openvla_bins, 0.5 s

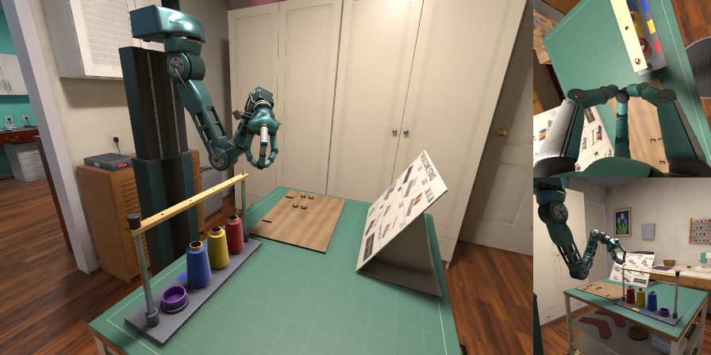R -16 -44 722, -4 99 -16, -14 16 98, 14, tips 0 -15 151, 14 8 151, -13 7 151. Base. Camera 452, 0 -95 -32

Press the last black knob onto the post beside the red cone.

93 119 109 139 176 126 0 128 128 128 128 128 128 128 128 128 128 128 128
